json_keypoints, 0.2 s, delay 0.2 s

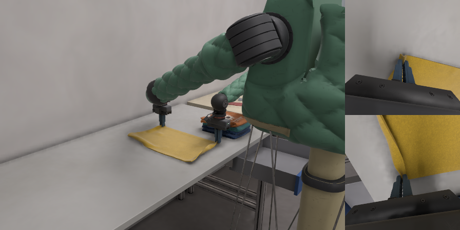R 481 -255 824, 0 -1 -100, 100 0 0, 4. L 870 -254 823, -1 -1 -100, -100 0 1, 4. Base. Camera -352 1113 1473, 61 -73 -31, -77 -64 0
{"right": {"points": [480.8, -254.2, 943.5, 468.5, -255.1, 823.6, 492.6, -255.0, 823.5]}, "left": {"points": [870.9, -253.0, 943.3, 857.9, -253.7, 823.4, 882.1, -253.6, 823.2]}, "base": [0.0, 0.0, 0.000]}

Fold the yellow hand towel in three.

{"right": {"points": [481.1, -254.0, 940.9, 468.9, -254.1, 820.9, 492.9, -254.2, 820.9]}, "left": {"points": [870.8, -253.6, 941.3, 858.1, -253.5, 821.4, 882.3, -253.4, 821.3]}}
